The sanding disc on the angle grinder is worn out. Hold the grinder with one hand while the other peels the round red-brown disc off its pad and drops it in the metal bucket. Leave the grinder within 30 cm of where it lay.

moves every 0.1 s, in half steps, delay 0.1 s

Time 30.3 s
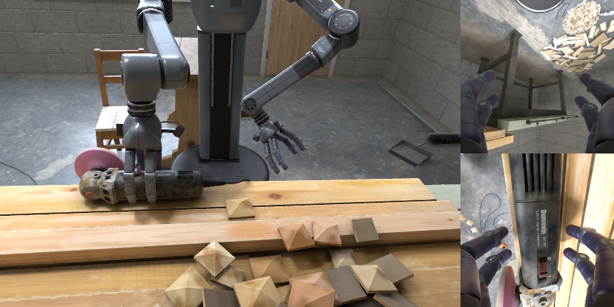C535 R454624402497599483506484402097t522442676i522558676m478558676r478442676e443545520 L569681511560567457558500581140t523580676i522420676m478421676r478580676e607564548

R497476503490500497500e425512514
R500480506492500498500 L499500502
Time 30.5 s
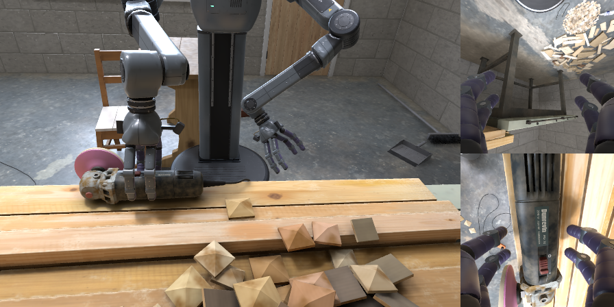C535 R453621402498598480506480402099t522441676i522559676m478559676r478441676e432546521 L569681511560567457558500581140t523580676i522420676m478421676r478580676e607564548

R500484506492498498500
R500482506492498498500
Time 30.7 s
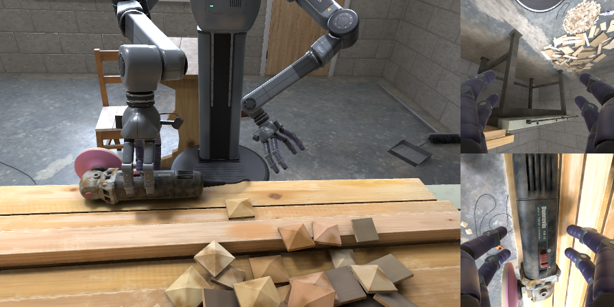C535 R453619402498597477506477403099t522441676i522559676m478559676r478441676e425547522 L569681511560567457558500581140t523580676i522420676m478421676r478580676e607564548

R497476518488500497500
R496468528482500497500
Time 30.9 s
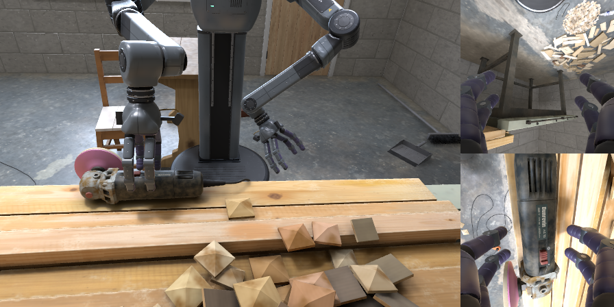C535 R453617403499597474507474404099t522441676i522559676m478559676r478441676e420547523 L569681511560567457558500581140t523580676i522420676m478421676r478580676e607564548

R494466534480500496500
R499464539478498496500
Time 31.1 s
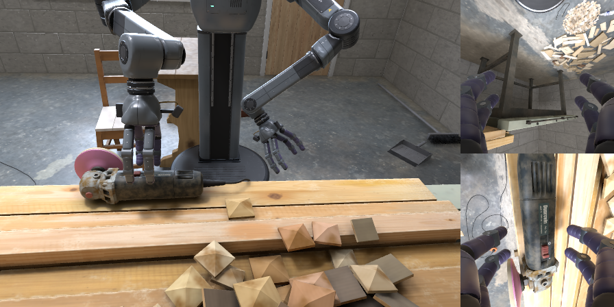C535 R453613406500594467506467406099t522441676i522559676m478559676r478441676e410548527 L569681511560567457558500581140t523580676i522420676m478421676r478580676e607564548

R498464549476498497500
R498464558471500498500
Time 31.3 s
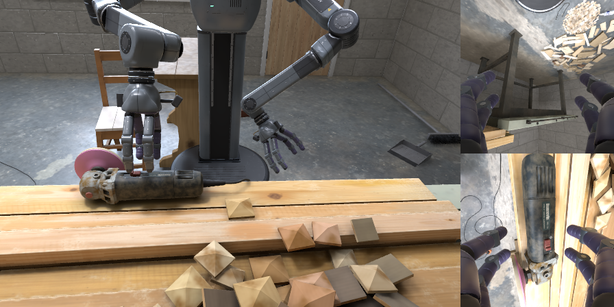C535 R453609410501591459506459409099t522441676i522559676m478559676r478441676e400548532 L569681511560567457558500581140t523580676i522420676m478421676r478580676e607564548

R496458565468500497500
R494456571468498497500
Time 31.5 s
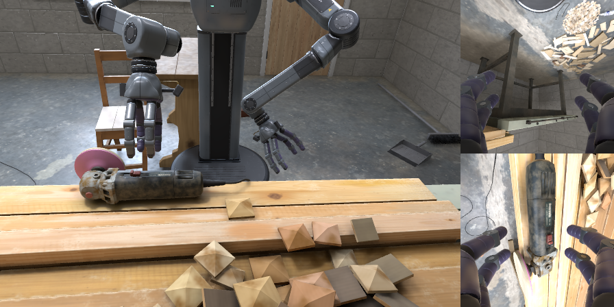C535 R453605416502586449506449414099t522441676i522559676m478559676r478441676e390549539 L569681511560567457558500581140t523580676i522420676m478421676r478580676e607564548

R496460565470498497500e433494568
R500468552476500497500
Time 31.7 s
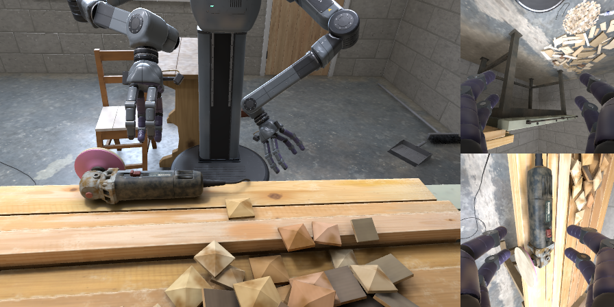C535 R452600423503579438506438421099t522441676i522559676m478559676r478441676e381549547 L569681511560567457558500581140t523580676i522420676m478421676r478580676e607564548

R500484527486500498500
R500498506
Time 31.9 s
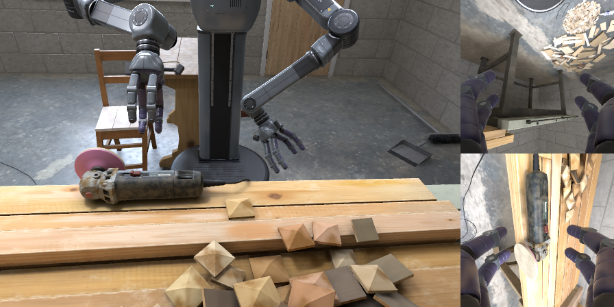C535 R452595429504572431505431428099t522441676i522559676m478559676r478441676e375548553 L569681511560567457558500581140t523580676i522420676m478421676r478580676e607564548

hold
hold
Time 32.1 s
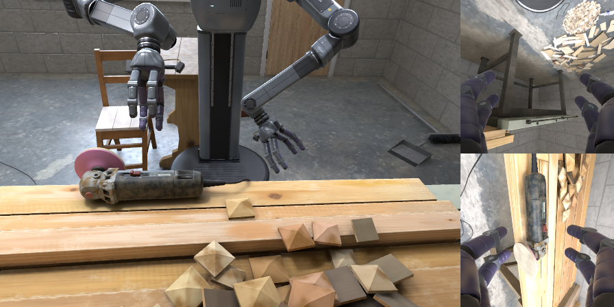C535 R452595430504570429505429430099t522441676i522559676m478559676r478441676e374548554 L569681511560567457558500581140t523580676i522420676m478421676r478580676e607564548

hold
hold
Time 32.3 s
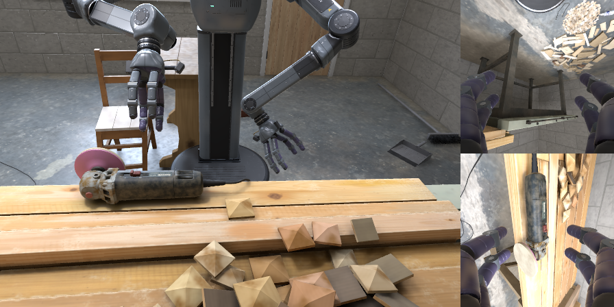C535 R452595430504571429505429429099t522441676i522559676m478559676r478441676e374549554 L569681511560567457558500581140t523580676i522420676m478421676r478580676e607564548

hold
hold
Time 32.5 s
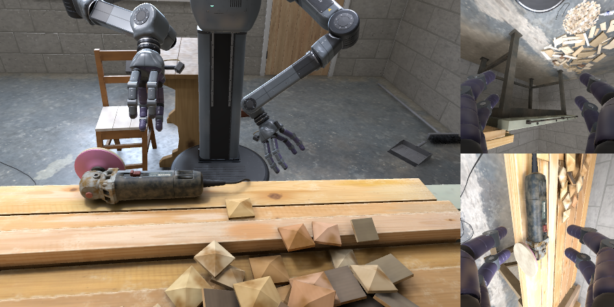C535 R452595430504571429505429429099t522441676i522559676m478559676r478441676e374549554 L569681511560567457558500581140t523580676i522420676m478421676r478580676e607564548

hold
hold
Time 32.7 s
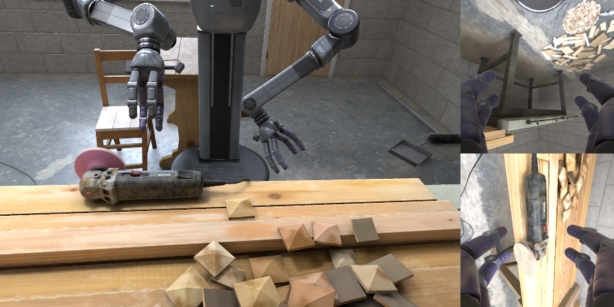C535 R452595430504571429505429429099t522441676i522559676m478559676r478441676e374549554 L569681511560567457558500581140t523580676i522420676m478421676r478580676e607564548

hold
hold
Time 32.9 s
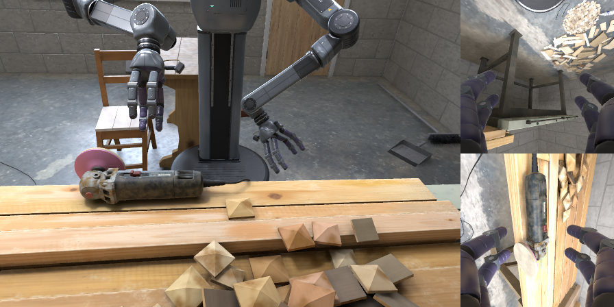C535 R452595430504571429505429429099t522441676i522559676m478559676r478441676e374549554 L569681511560567457558500581140t523580676i522420676m478421676r478580676e607564548

hold
hold
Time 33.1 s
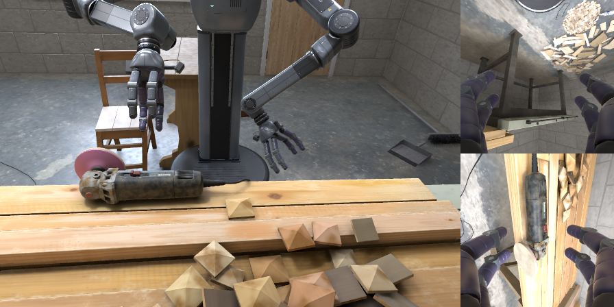C535 R452595430504571429505429429099t522441676i522559676m478559676r478441676e374549554 L569681511560567457558500581140t523580676i522420676m478421676r478580676e607564548

done
